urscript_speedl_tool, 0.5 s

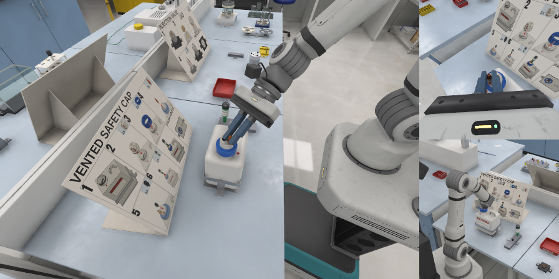R 52 364 320, -58 66 -48, -63 1 78, 11. Base. Camera 582, 0 76 65, 100 0 0

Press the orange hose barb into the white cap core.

speedl(in_tool([0.002, 0.000, -0.001, 0.00, -0.01, 0.00]), a=5)
rq_move(205)
set_base([0.000, 0.000, 0.000])
